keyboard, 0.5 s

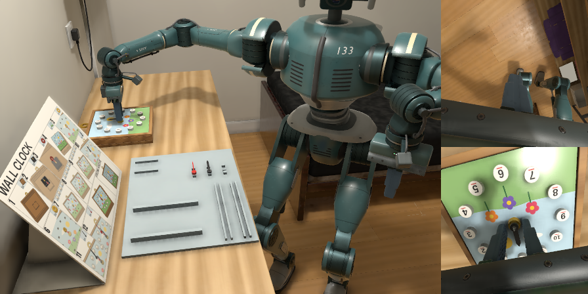R -373 629 1265, 0 100 0, 14 0 -99, 26. L 352 542 692, 0 100 1, -83 0 55, 0. Base. Camera 690, -1 52 85, 100 3 0

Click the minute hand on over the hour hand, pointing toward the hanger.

R> d22 r35 s19 e7
